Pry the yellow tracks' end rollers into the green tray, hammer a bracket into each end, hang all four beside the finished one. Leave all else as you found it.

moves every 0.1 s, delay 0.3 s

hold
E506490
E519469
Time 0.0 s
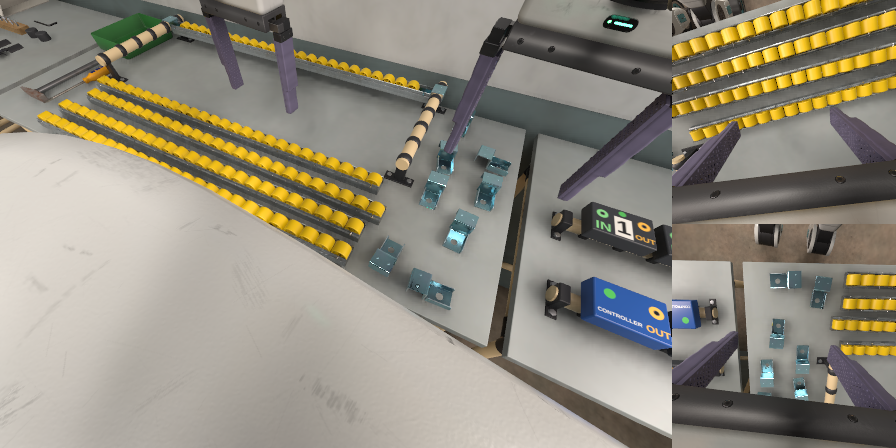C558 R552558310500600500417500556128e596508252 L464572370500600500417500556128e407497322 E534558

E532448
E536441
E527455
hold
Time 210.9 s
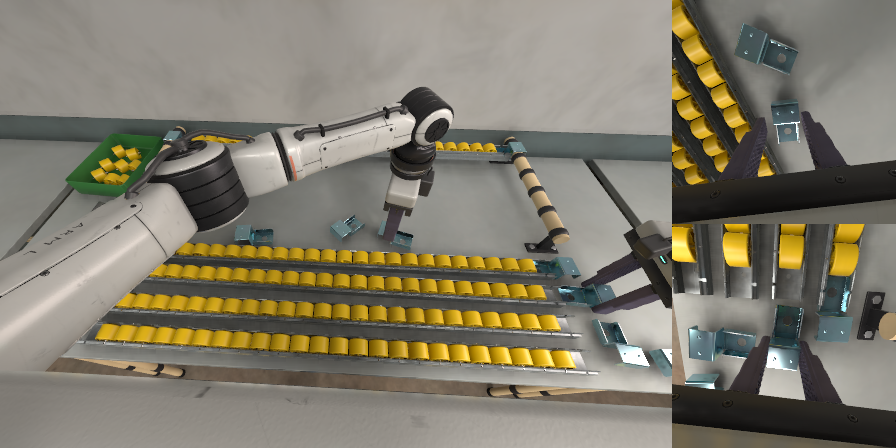C554 R627626298500600501514499599040e637534227 L529618336500600500531500595050e462552302 E503554

R494502500 L500512500
R497503499 L500504500500500500500
R497503496
R499501494
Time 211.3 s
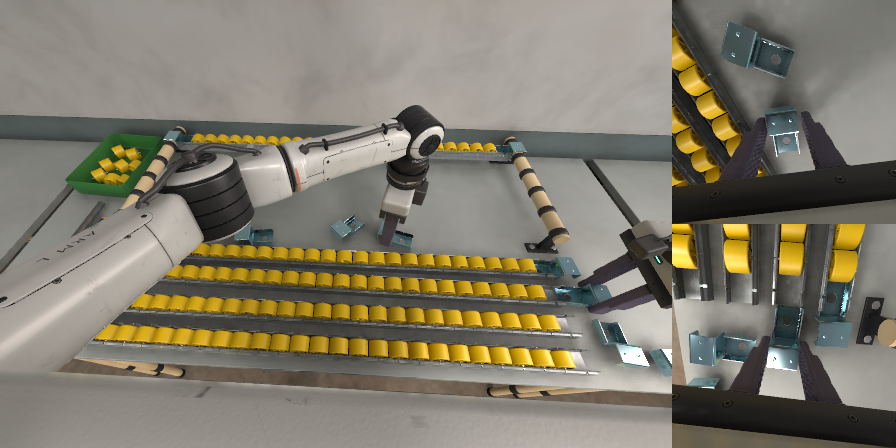C554 R625626298501600501514499599040e637534227 L529627336501600500534500594050e462555301 E503554

R499501495
R498501498499498500500
R496500502499496500500
R494500504500495500500
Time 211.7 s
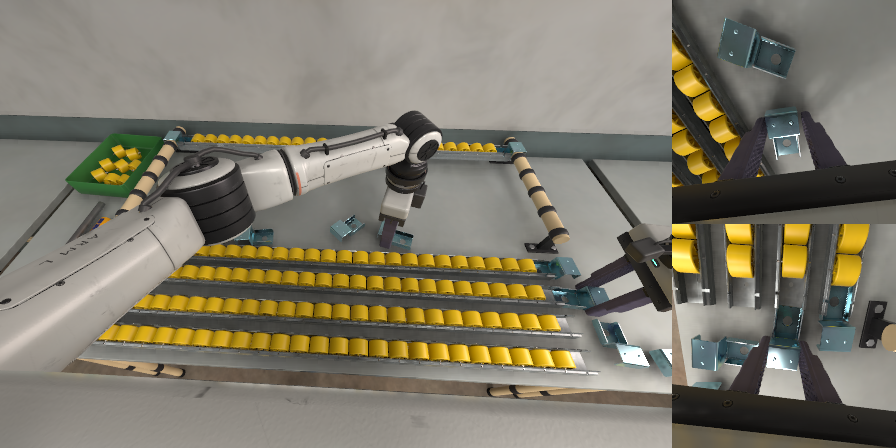C554 R624627297500600501514499599040e637533226 L529627336501600500534500594050e463555301 E503554

R492499505500495500500
R490499505
R488499504500498500500
R487499503
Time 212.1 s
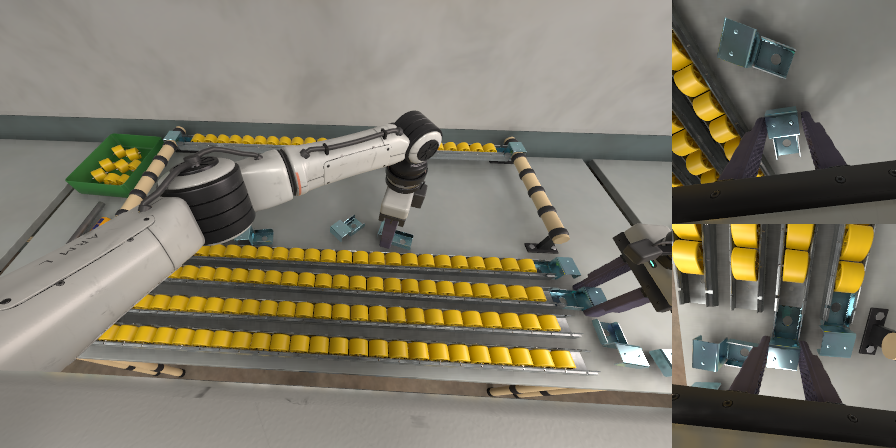C554 R622627297499600500508500600040e637534228 L529627336501600500534500594050e463555301 E503554

R492500502
R497500501
hold
hold
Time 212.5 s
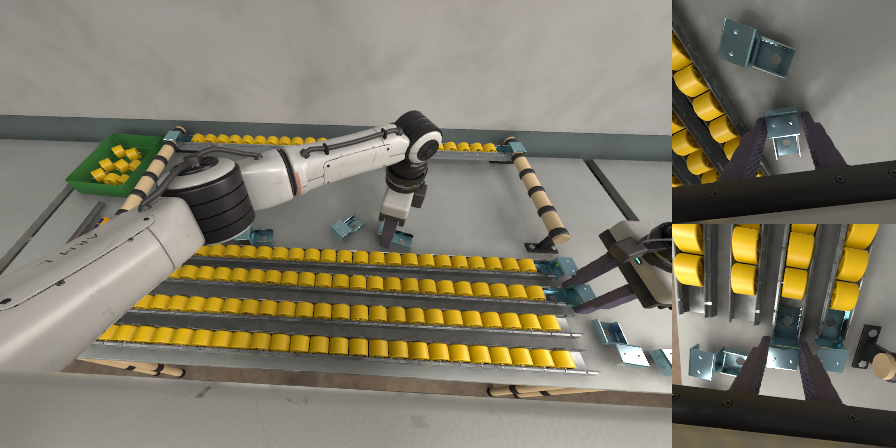C554 R617626298500600500506500600040e636536230 L529627336501600500534500594050e463555301 E503554

R500500500500501500510 L499500500500500500460
R500500500500500500505 L499500500500500500460
R500500500500500500500 L500500500500500500460
L500500500500500500460
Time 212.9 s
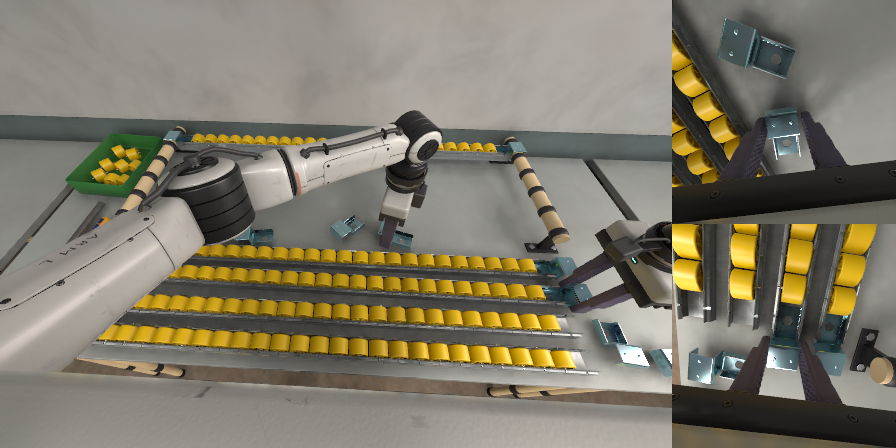C554 R617627299500600500506500600040e636536230 L529627336501600500534500594050e463555301 E503554

hold
hold
R500497500 L500498500
R501483499500498500500 L499486500e495491504
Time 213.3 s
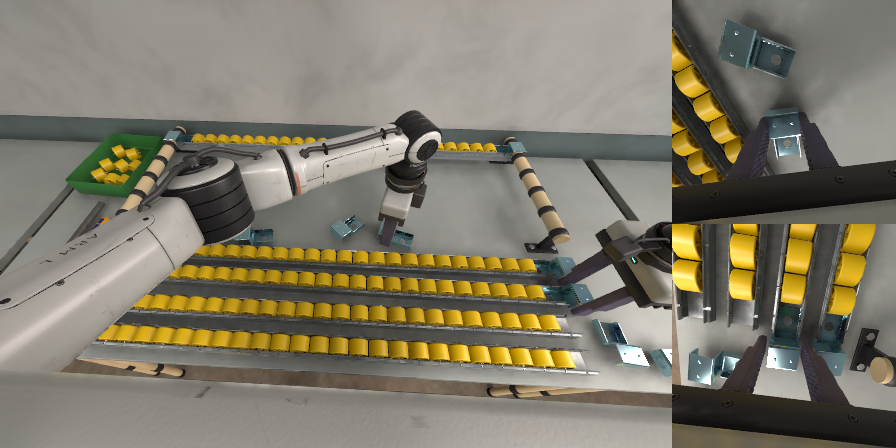C554 R617627299500600500506500600045e636536230 L529627336501600500534500594040e462555301 E503554

R501469497500495500500 L494474500500499499500e487488508
R503473490500485500500 L475474497500497499500e465493511
R505485485500474500500 L455480493499496500500e447498511
R506495482500469500500 L444486492499496500500
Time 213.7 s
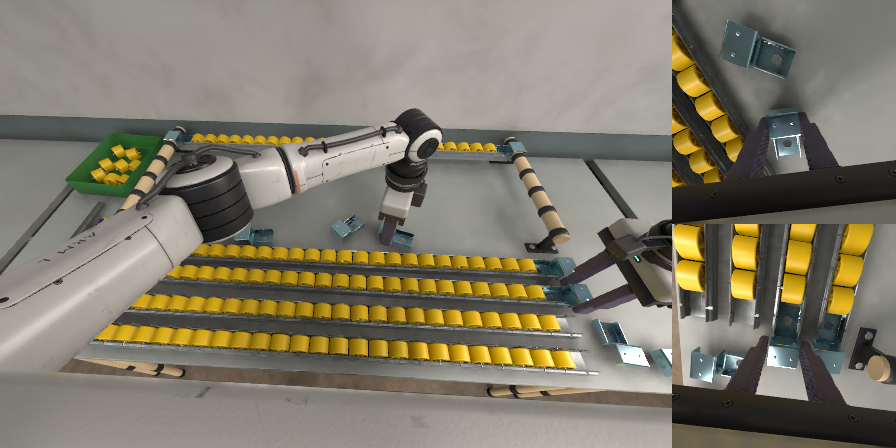C554 R617621298500600500504500600045e637534228 L529623336501600500534499594040e460552303 E503554

R506499481499468500500 L441489491499496500500
R506501481499468500500 L440494490499495500500
R507501481500468500500 L439498491499495501500
R507500481500468500500 L439499491499495501500
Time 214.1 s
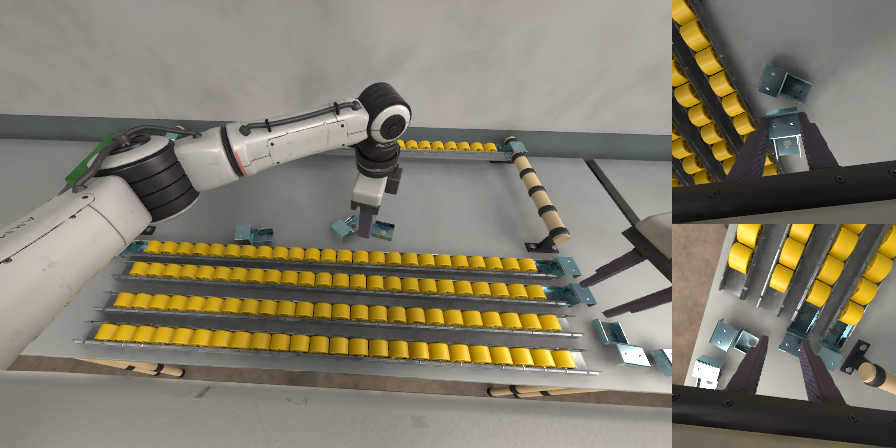C554 R619615292500600500467499594045e637528220 L510615334502600501529499596040e435552306 E503554

R506500481500468500500e497491482 L439499490499495501500
R506501481500468500500e496490485 L439499491499495500500
R507501482500468500500e496489484 L440500491499495500500
R507504481500468499500e495489486 L440500491499496501500
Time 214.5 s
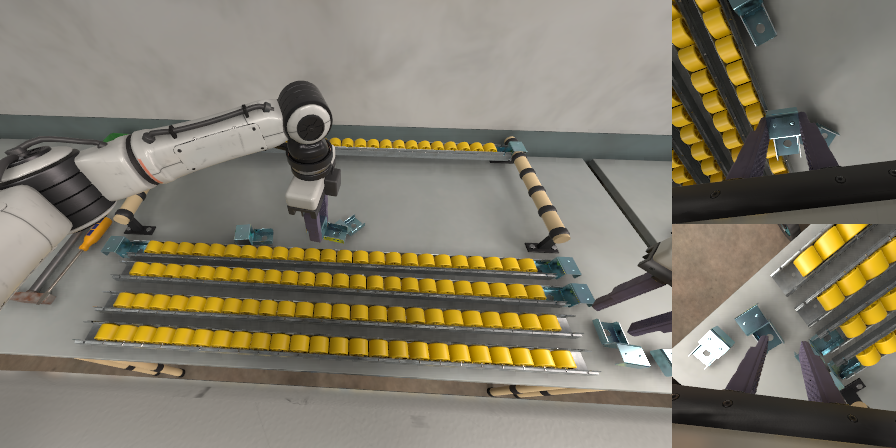C554 R622616284500600500427500568045e635522213 L483613330502600501521499598040e410553300 E503554

R506505483500470499500 L440499491500496501500
R504504488499481500500 L440500491500495501500e456488464
L440500491499495500500
R501501500500499500500 L440500492499495500500
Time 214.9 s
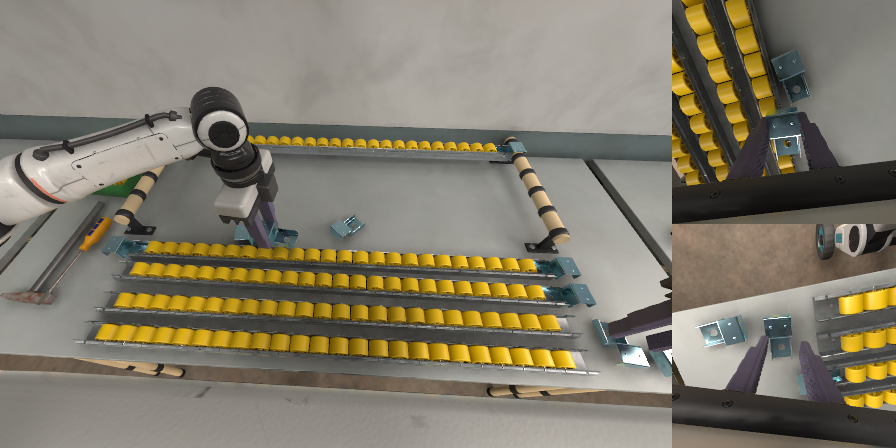C554 R625617276500600500404500527045e633517207 L457613326502600501515499599040e388551287 E503554

L440501491500495500500
R500500500 L440501491500495501500
L440501491500495501500
L440501492500496501500
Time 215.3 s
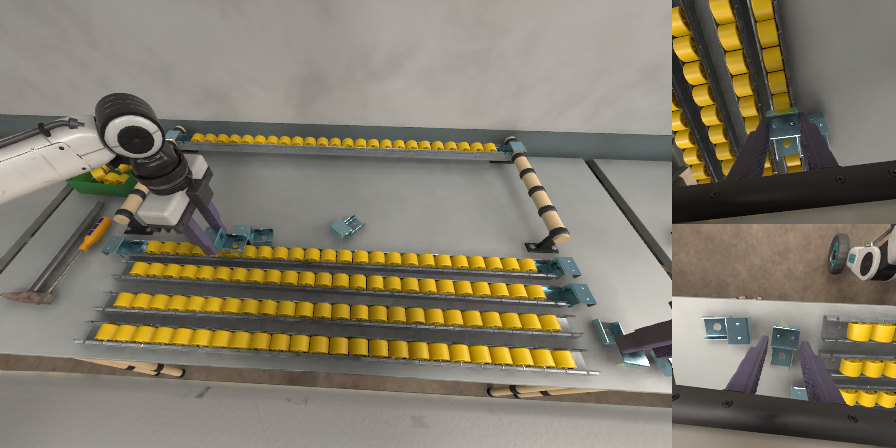C554 R626618274500600500401500515045e633517207 L431613322502600500507499600040e372545269 E503554

L440501491500496500500
L440501491500495500500
L440503491500495501500
L441505492500495501500
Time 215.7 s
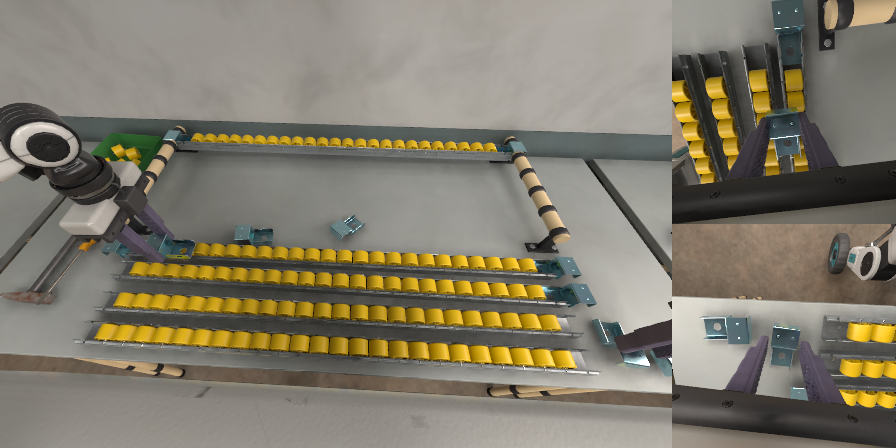C554 R626618274500600500401500515045e633517207 L405614318502600501500499600040e364539251 E503554

L444508492500495500500
L456514493500496500500
L470521495500498501500
L485524498
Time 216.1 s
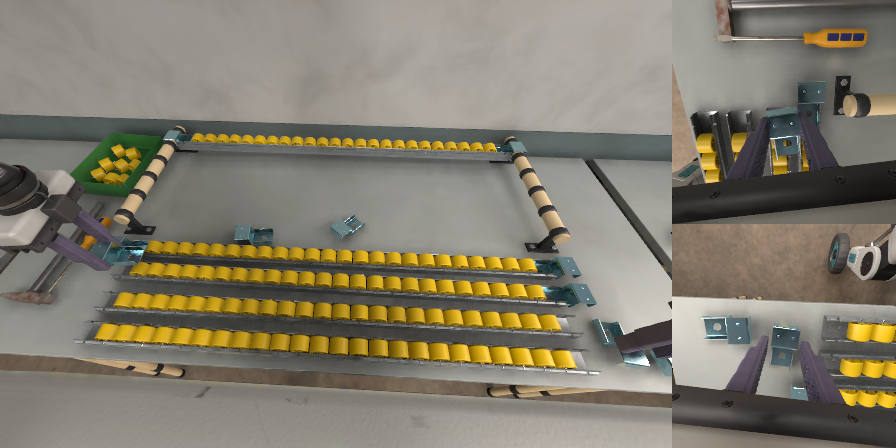C554 R626617274500600500401500515045e633517207 L379616314502600501493499600040e362533241 E503554

L496524500
L501515500
hold
hold
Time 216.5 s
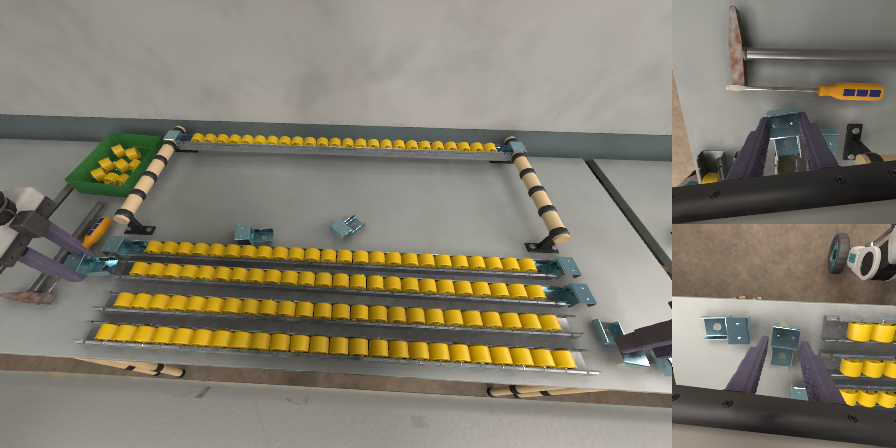C554 R626617274500600500401500515045e633517207 L368625312501600500490500600040e362534241 E503554

R500500500500500500505
hold
hold
hold
hold
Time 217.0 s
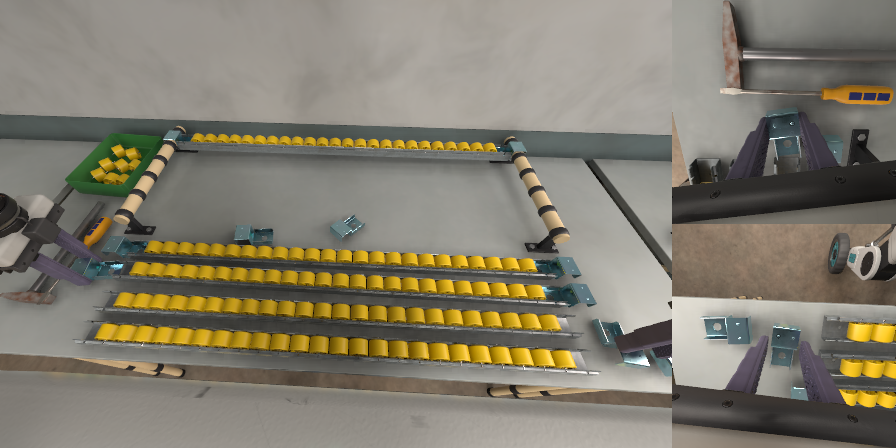C554 R626618274500600500401500515045e633517207 L368627312501600501490500600040e362534241 E503554

hold
R500505500 L501500501
R499514500 L501498501
R499520500 L504497502
R500520499 L507498501
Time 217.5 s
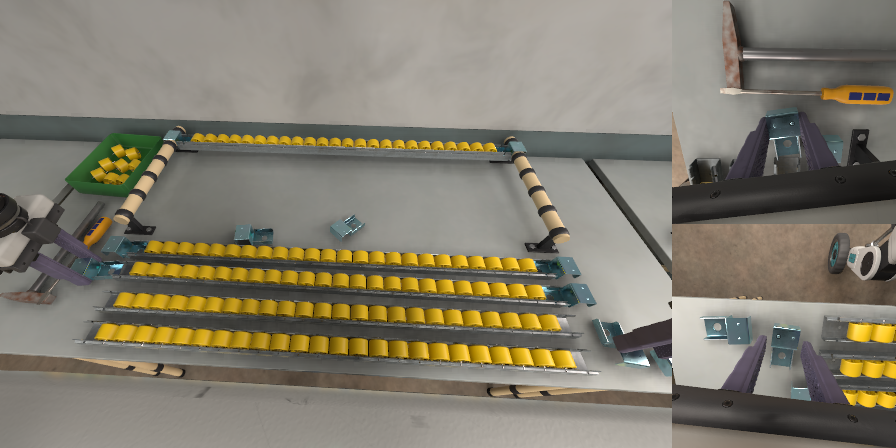C554 R626618274500600500401500515050e633517207 L368627312501600501490500600040e362534241 E503554

R500515499 L508500500
L504502499
L503503496
L501502492
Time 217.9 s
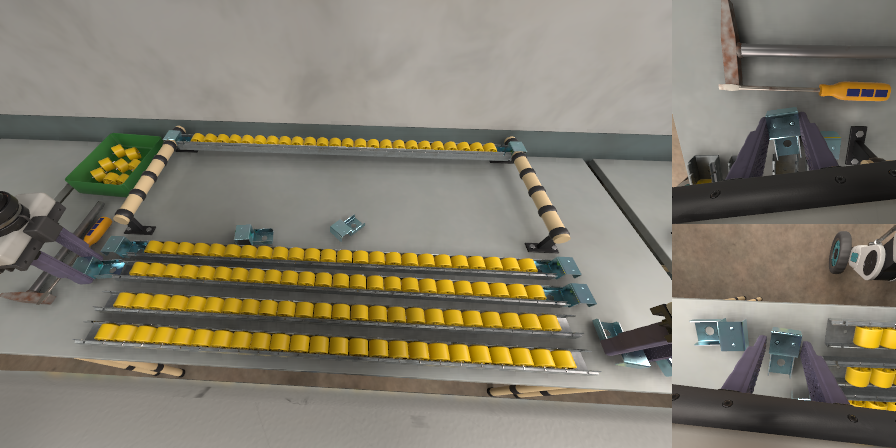C554 R625625274500600500401500515050e634519210 L369626313501600501490499600040e362534241 E503554

L502502491500501500500
L503502495500503500500
L503502500500506500500
L505501504500509500500
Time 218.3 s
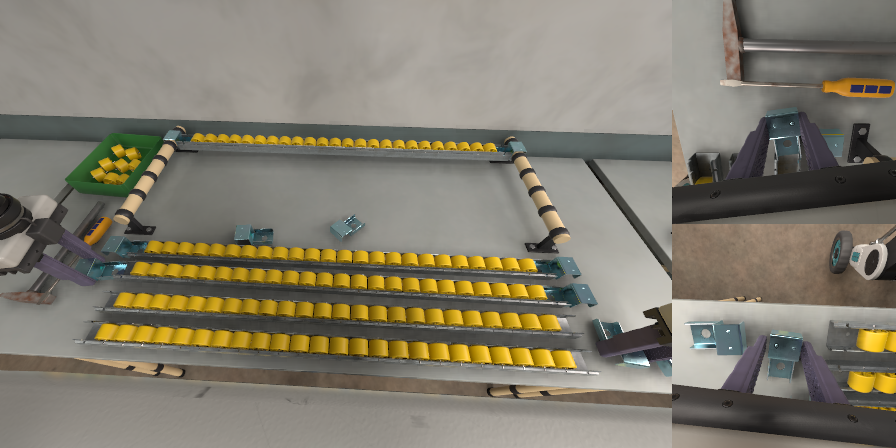C554 R625626273500600500401500515050e634519210 L370627311501600501490499599040e361533240 E503554

L508501506499510501500
L510500506499508501500
L512500505500505500500
L513500503
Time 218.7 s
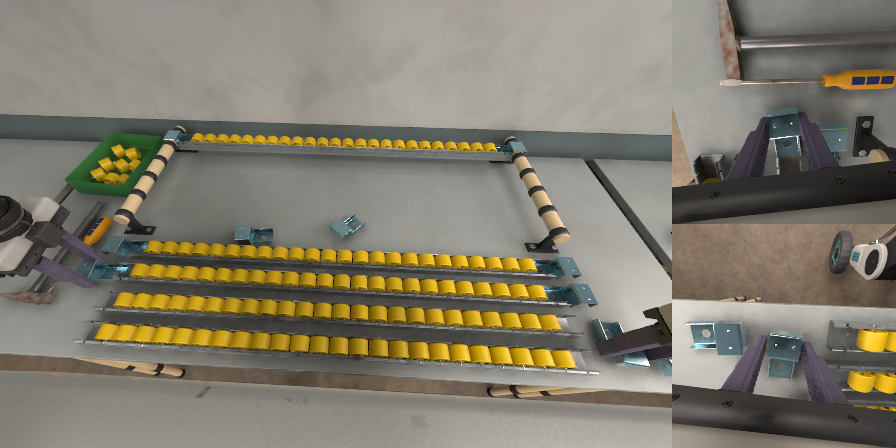C554 R625626273500600500401500515050e634519210 L372627312502600501500499600040e362534241 E503554

L511501501
hold
hold
hold
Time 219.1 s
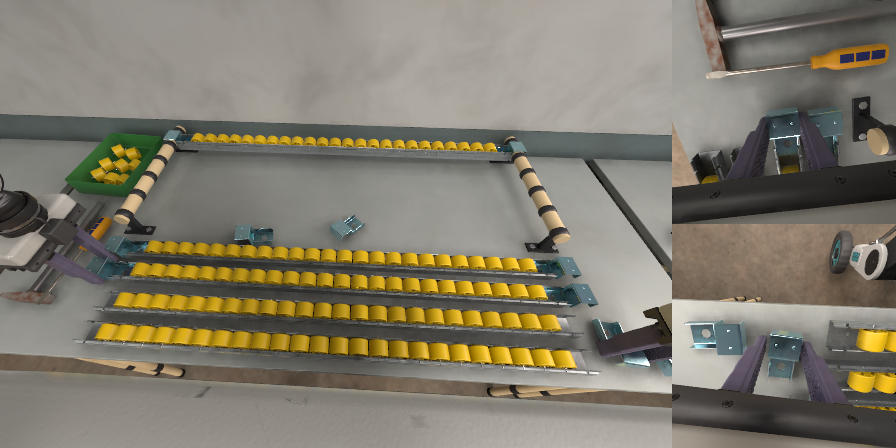C554 R625626273500600500401500515050e634519210 L377627313501600500506500600040e362536243 E503554

L500500500500500500500
hold
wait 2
R500501500500499500460 L499500500500500500510
R500501500500499500460 L499500500500500500505
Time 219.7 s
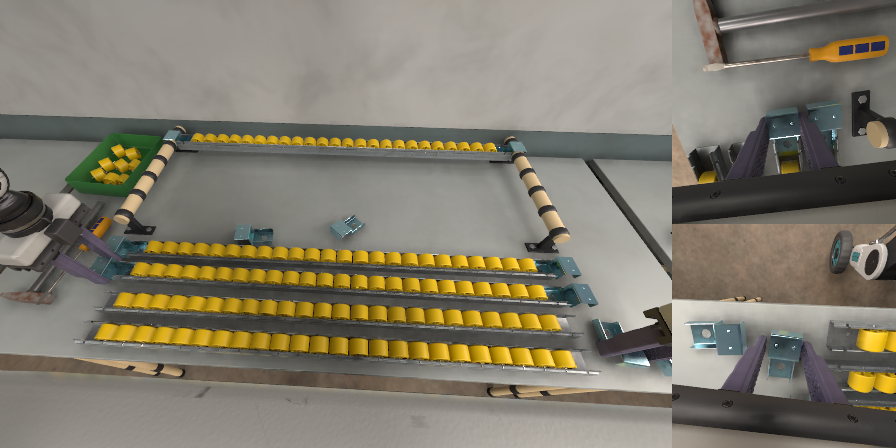C554 R625626273500600500401500515050e634519210 L378627313501600500506500600040e362536243 E503554

R500500500500500500460
L500500500
hold
R500500501500500500490
R500495500500500500490 L501494500
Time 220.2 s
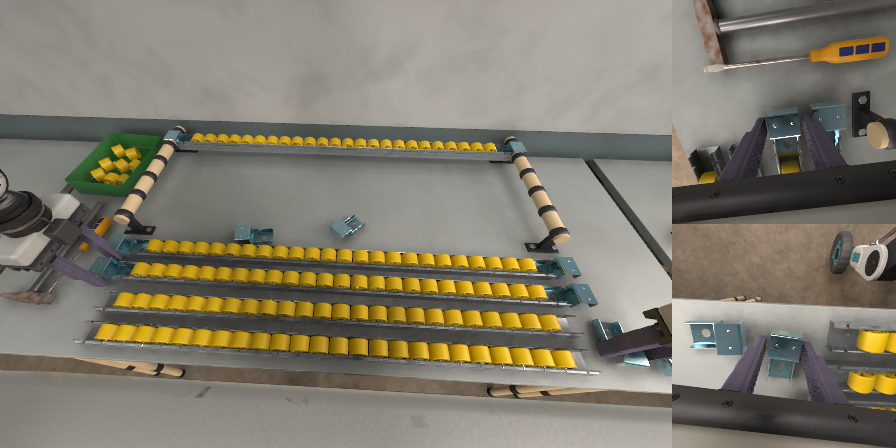C554 R625626273500600500401500515040e634519210 L377627313501600500506500600045e362536243 E503554

R500483500500499500490 L503478501500499500500
R501475500500495500500 L513469503500497500500
R501478503500486500500 L533475506500494500500
R500485505500477500500 L550486509500491500500
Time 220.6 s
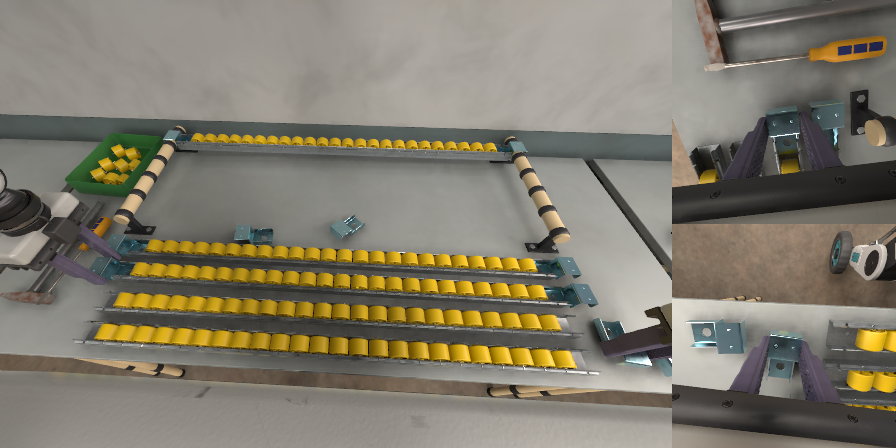C554 R625623273500600500401500514040e634518209 L378622313501600500506500600045e362535242 E503554

R501490506500473500500 L556492512500490500500
R501492507500472500500 L557496511499490500500
R501495507500471500500 L557498511500489500500
R501498507500471500500 L557500512500489500500
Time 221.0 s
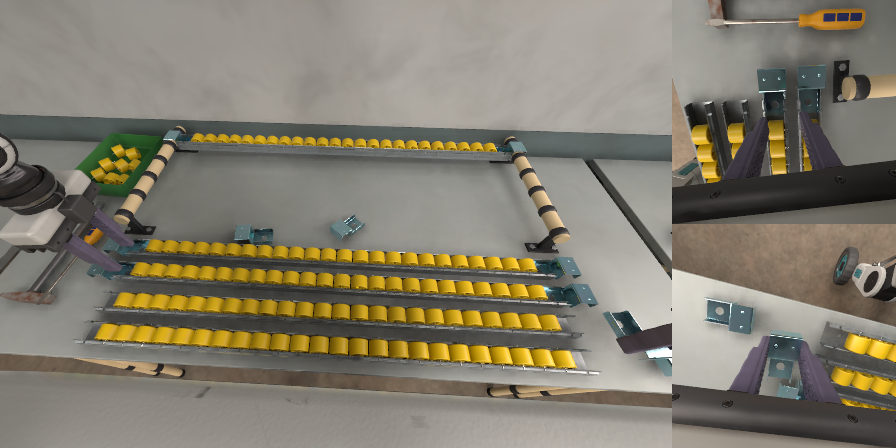C554 R626616275500600500401500484040e633517207 L397615317501600501494500600045e363538249 E503554

R500502506500471500500 L558500512500490499500e521516540
R500504506501472500500 L558500511500490499500
R501504506501472499500 L557500511500489500500
R501506506500471499500 L557500511499489500500
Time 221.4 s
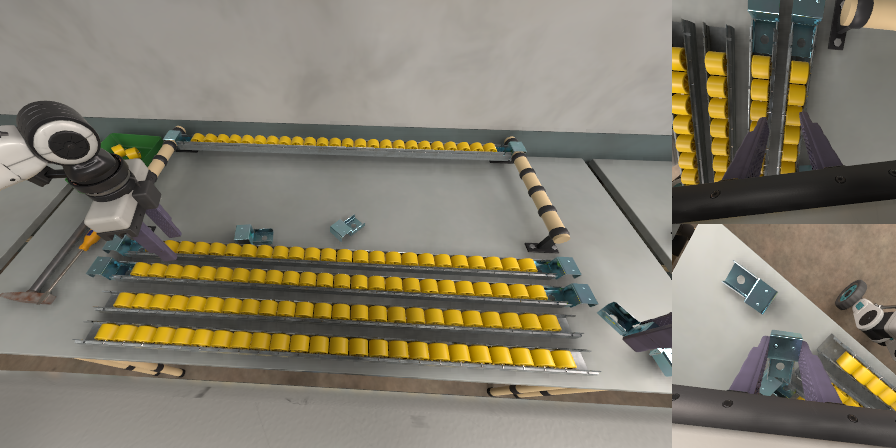C554 R626615278500600500417500444040e634518209 L422614322501600500478500598045e371547266 E503554

R501511507500471500500 L557499512500489500500
R501517507500471500500 L558500511500490500500
R501521506500471500500 L558500511500490499500
R500518505501476500500 L557500512500489499500
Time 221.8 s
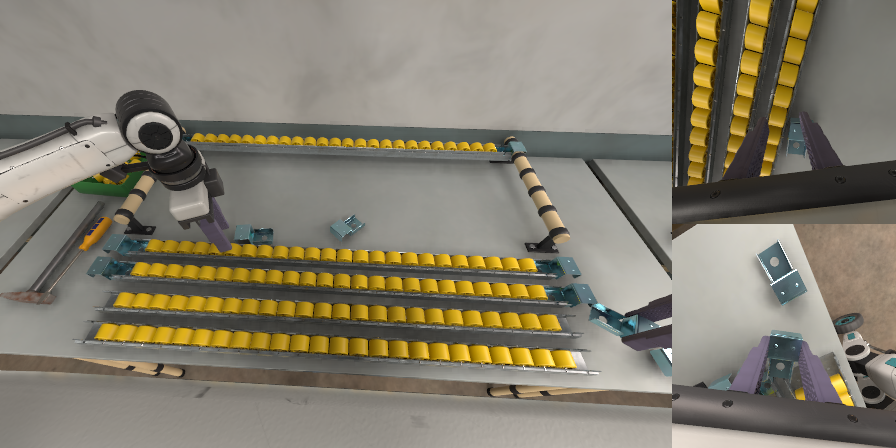C554 R626618281500600500448500414040e635520212 L447614327500600500463500593045e386553283 E503554

R500509503501487500500 L557500512501489500500
R500502501 L557500511501490500500e550501524
L557501511500490500500e552499520
L557504511500490499500e553500515
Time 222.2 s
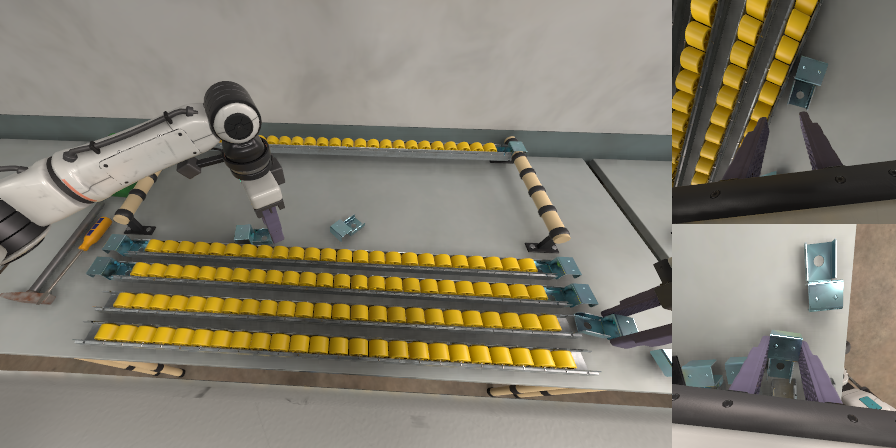C554 R626625283500600501479501402040e636523216 L472614332500600500448500586045e406557297 E503554

L557508511501490499500
L547509510501491499500
L526505505
hold
